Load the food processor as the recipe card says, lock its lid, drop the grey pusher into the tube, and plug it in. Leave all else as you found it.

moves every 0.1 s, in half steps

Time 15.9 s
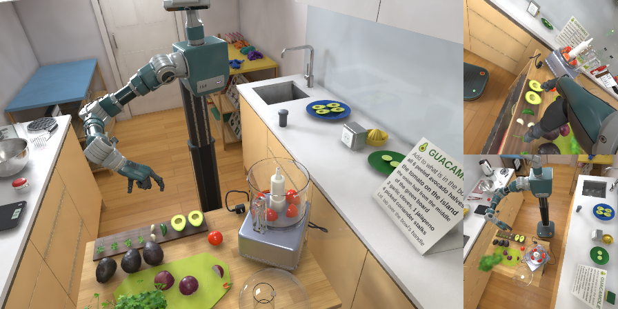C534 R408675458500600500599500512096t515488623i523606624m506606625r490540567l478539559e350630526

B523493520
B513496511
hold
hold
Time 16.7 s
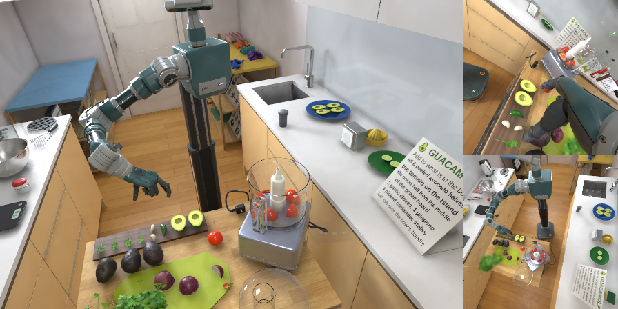C534 R415674450500600500599500516096t515488623i523606624m506606625r490540567l478539559e354630515

hold
hold
R500500510502490494500t500502500i500495501m500498500
R501504514503482488500t500507501i500490501m500493500
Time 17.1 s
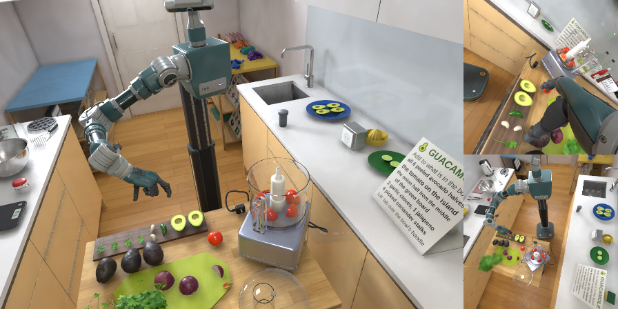C534 R415675451502600500598498519096t515488623i523604625m506606625r490540567l478539559e354630515

R501522516503474482500t500512501i501486501m500488500
R501544518505472482500t500514501i501488500m500488500
R501566514503482488500t500511500i500489500m500488500
R502574508502492496500t500509500i500489500m500488500
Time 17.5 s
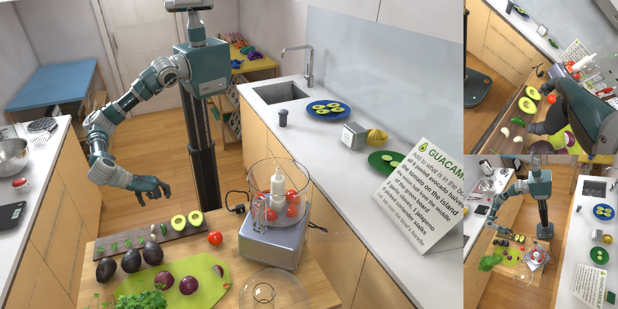C534 R415683453513599505593486535070t515504624i524587626m506591625r490540567l478539559e357635514

R502562506t500511500i500488500m500488500
R500542504t500512500i500488500m500488500
R500522502t500511500i500495500m500488500
R500508502t500510500i500495500m500495500
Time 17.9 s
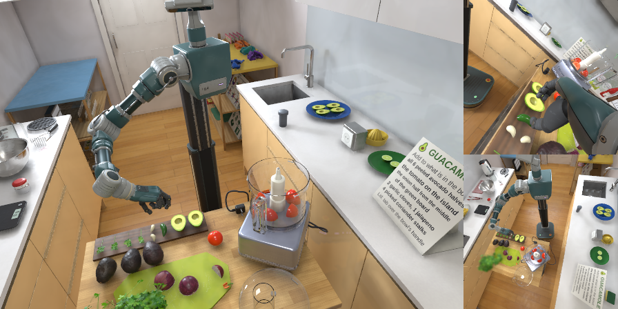C534 R415694453513599505592486536042t515517624i524573626m506575625r490540567l478539559e360639514

Rt500503500m500495500
Rt500503500
Rt500503499i500497499m500497499r500500499
Rt501512497i499493498m500494498r500500497l501500498
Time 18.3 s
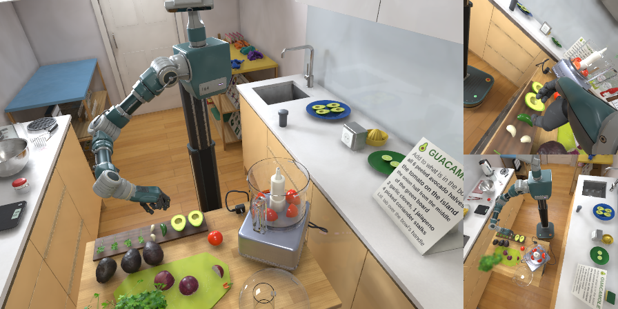C534 R415694453513599505592486535033t515523624i524570625m506570625r490540566l478539559e360639514

Rt500501500i500501500m501500500r501500500l501500500
Ri500503501
R502498506m500503501r500500501
R502496506l500500501
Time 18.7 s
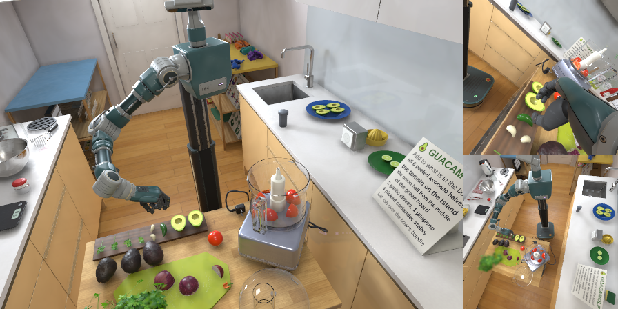C534 R415694454513599505592486535031t515524624i524570625m507570625r490540566l479539559e360639514

hold
R500498504
hold
hold
R502528496500498500500
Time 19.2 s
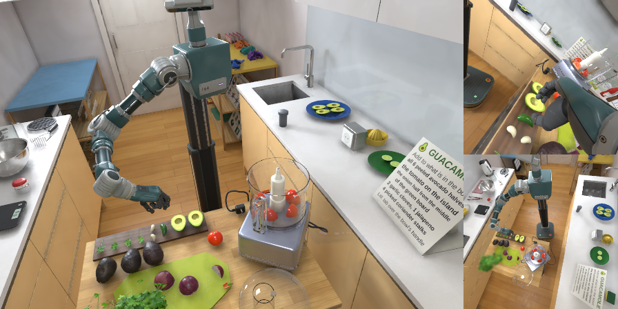C534 R415694454513599505592486535032t515524624i524570626m506570625r490540566l479539560e360639515

R501556488500496500500
R499572488500496500500
R500570492
R502558500
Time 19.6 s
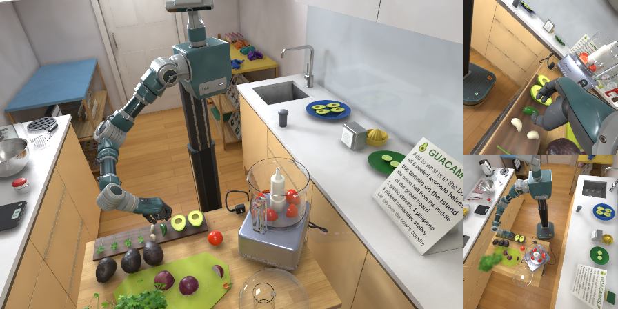C534 R415707451513599506592486537032t515524624i524570626m506570625r490540566l479539560e366646512

R502540502
R500522504
hold
R500500504
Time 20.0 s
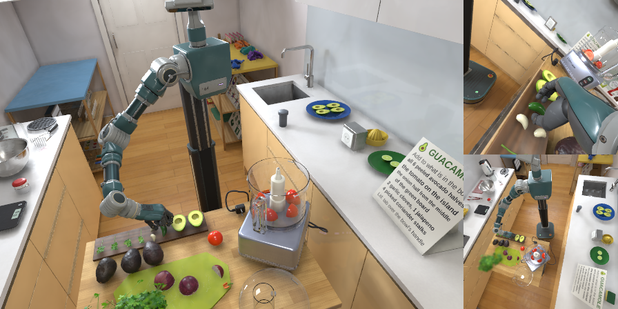C534 R415713451513599505592486537032t515524624i524570626m506570625r490540566l479539560e368648511

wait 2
Rt500506500i500494500m500495500
Rt500511500i500489500m500489500
Rt500503500i500498500m500499500
Rt501508498i499496499m500497499r500500498l500500498
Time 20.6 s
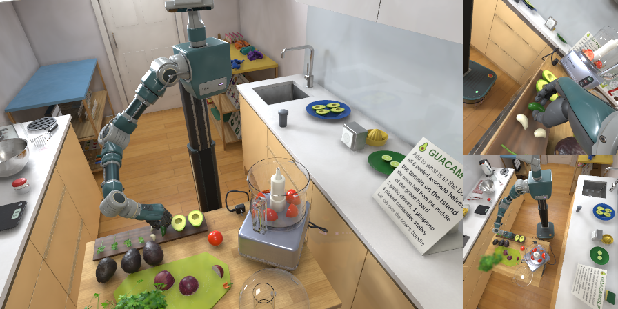C534 R415713451513599505592486537017t515531624i524563626m506563625r490540566l479539560e368648511

Rt500502500i500496500m500496500r500499500l501500500
Rt500502500i500497500m500498500r500500501l501500500
Rt500505499i500496499m500497499r500501499l500500499
R500500502t500504499i500498499r500500497l500500498
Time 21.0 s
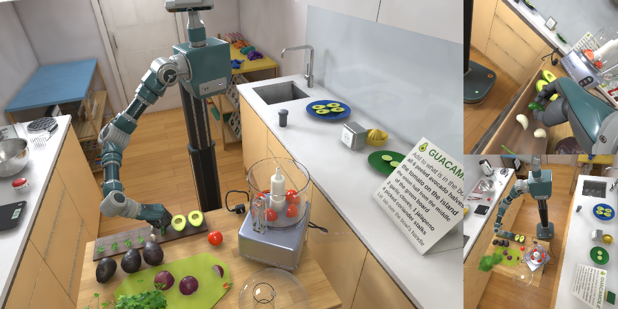C534 R415713451513599505592486537011t515534624i523560625m506562625r490540566l479539559e368648511

Rt500505499i500497499m500497499r500500497l500500497
Rr500500497
R504484502498498500500l500501498
R506456500i499497499m500497499r500501498
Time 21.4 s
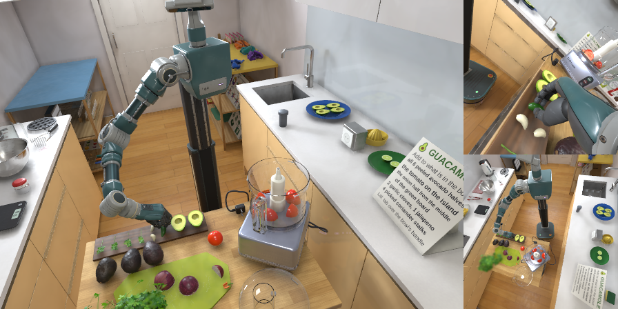C534 R415712451513599505591486538006t515537623i524558625m506560624r490540562l479540556e368648511

R522426493498496500500t500503499l500501499e483470487
R547410486496492500500t500503499i500498500m500498500r500501498l500500499
R569408477496490500500t499495502i501503502m500501502r500499505l500499505
R551442481496492500500r500500502l500499502
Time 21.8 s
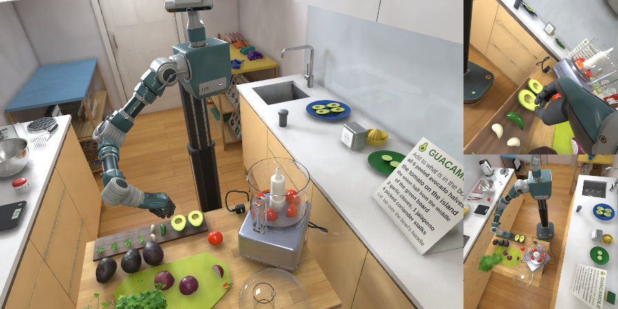C534 R424695447512599503589487543003t515539623i523557625m506558624r490541562l478540556e367643506

R520478493i500503501r500500502l500500502
Rt500498500r500500502l501500502
Rl501500502
R500498504500504500500t500497500i500502500m500503500
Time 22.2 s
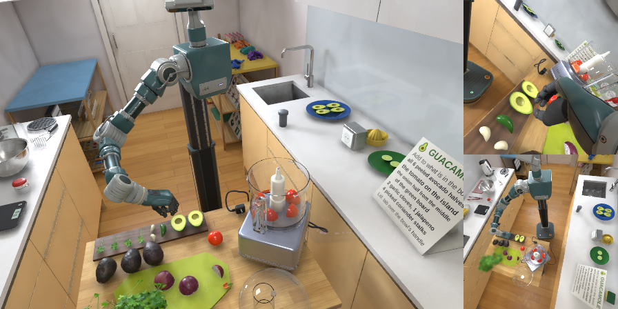C534 R426693446512599503589488544010t515534624i523559626m506559626r490540565l479539559e368642505

R502498502500516502500t500492500i500508500m500508500
R498498504498530502500t500490500i500510500m500511500
R494498506498542504500m500508500
R492498506498550504500
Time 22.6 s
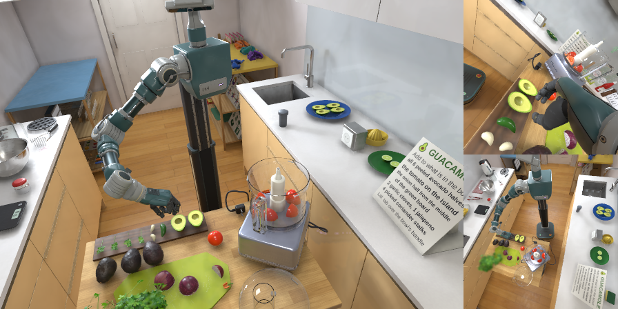C534 R426693446511599500596490526029t514525624i523569626m506570626r490540566l479539559e364642510

R492498506498556504500
R494500506500558504500
R494500506500558504500
R494498504500558504500
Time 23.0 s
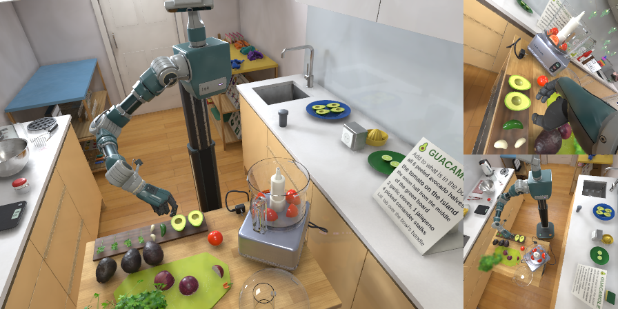C534 R424693447507600497599493489031t514524624i523570626m506571626r490540566l479539559e358641521

R494498504500558504500
R494498504502558504500
R494498506502558504500
R496500506502558504500
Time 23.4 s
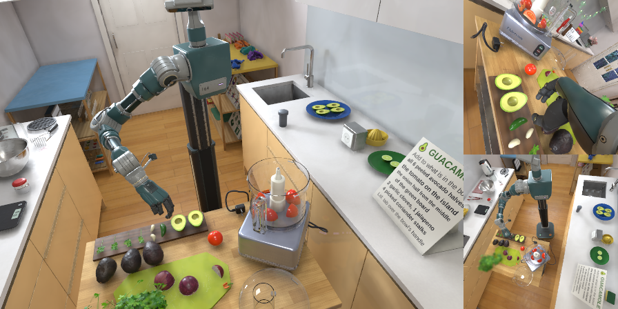C534 R423693447502600496586496449031t514524624i523570626m506571626r490540566l479539559e356642530

R496500504504558504500
R496500504504558504500
R496498504504558502500
R494500504504558502500
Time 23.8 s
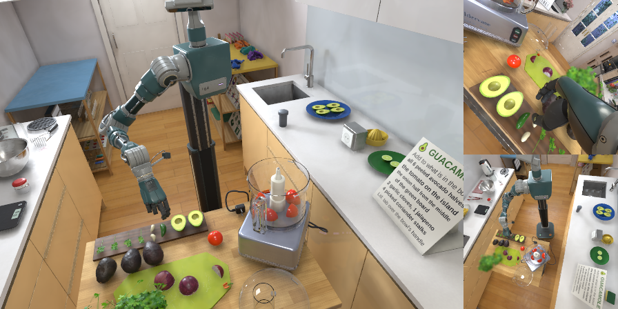C534 R421693448499600499552500415031t514524624i523570626m506571626r490540566l479539559e360650536

R494500502504558502500
R496500504506560502500
R496500504506560502500
R494500504504558502500
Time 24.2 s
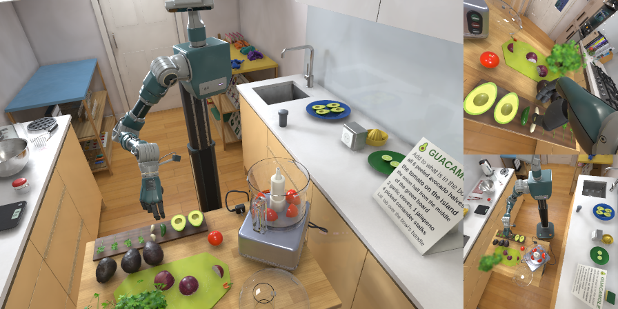C534 R420693448499600504511504401031t514524624i523570626m506571626r490540566l479539559e370661538

R494502504504556500500
R494502504506558500500
R494500504506558500500
R494500504506558500500
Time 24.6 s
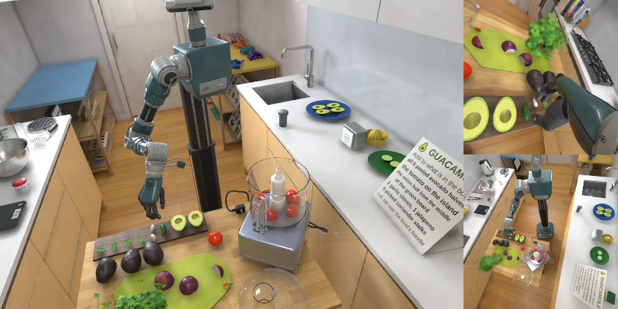C534 R418693449502600507468507406031t514524624i523570626m506571626r490540566l479539559e381668536

R494502504506558498500
R494502504504556498500
R494500506504556498500
R494500506504556498500
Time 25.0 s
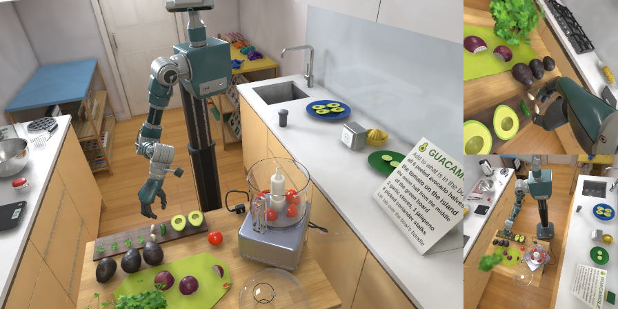C534 R417693449508599508432511428031t514524624i523570626m506571626r490540566l479539559e393674533

R494500504504552498500e541510478
R496500504502544498500
R496500504502532498500
R498498506502522498500
